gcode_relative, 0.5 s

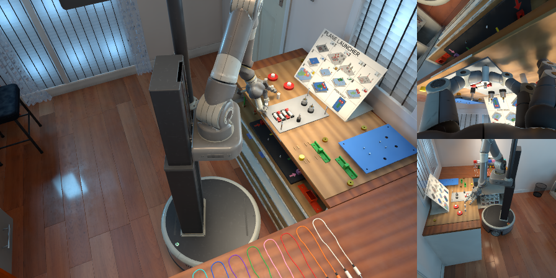R 322 329 839, 47 -11 -87, 26 97 1, 10, tips 0 -20 158, 30 110 168, 0 13 160, -30 112 168. Base. Camera 85 -848 1955, -5 65 -76, 100 1 -5

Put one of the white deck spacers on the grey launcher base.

G91 G1 X-0.5 Y-0.3 Z-6.5 A0.0 B0.0 C0.0 S0.0
M100 (index) 0.0 5.0 -4.0
M100 (ring) 0.0 1.7 -2.2
